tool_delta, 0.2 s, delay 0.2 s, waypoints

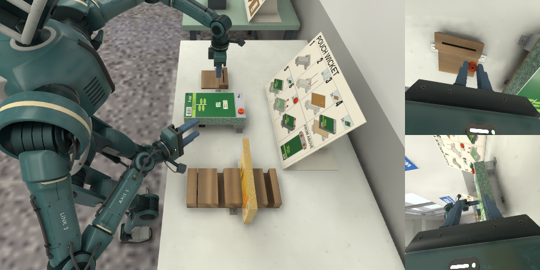R -29 649 507, 72 8 69, -1 99 -11, 50. L 63 685 835, 0 100 0, -1 0 -100, 20. Base. Camera 762, -1 80 59, 100 1 0

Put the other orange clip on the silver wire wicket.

R499501500501500500500 L540570460499501500489 B499500500
